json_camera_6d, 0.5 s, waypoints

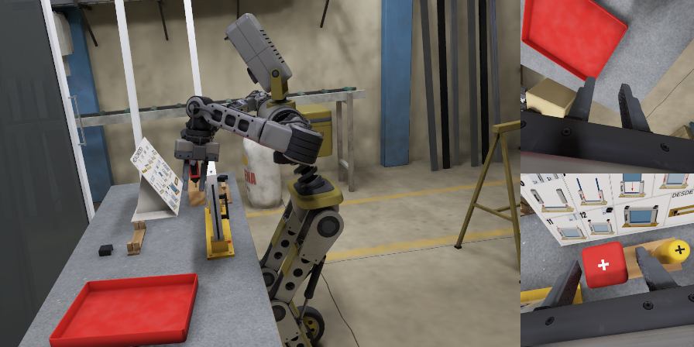R -294 -59 1896, -47 86 18, -17 -29 94, 72. L -178 34 1164, -11 98 15, 94 6 33, 32. Base. Camera 1436, -8 -95 -31
{"right": {"position": [-0.294, -0.059, 1.896], "rotation": [-0.867, -0.411, -0.280, -0.167, -0.290, 0.942], "gripper": 0.072}, "left": {"position": [-0.178, 0.034, 1.164], "rotation": [-0.312, -0.173, 0.934, 0.944, 0.058, 0.326], "gripper": 0.032}, "base": [0.000, 0.000, 0.000]}

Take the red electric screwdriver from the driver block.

{"right": {"position": [-0.301, -0.028, 1.905], "rotation": [-0.867, -0.412, -0.280, -0.167, -0.290, 0.942], "gripper": 0.072}, "left": {"position": [-0.178, 0.034, 1.164], "rotation": [-0.312, -0.173, 0.934, 0.944, 0.057, 0.326], "gripper": 0.032}, "base": [0.000, 0.000, 0.000]}
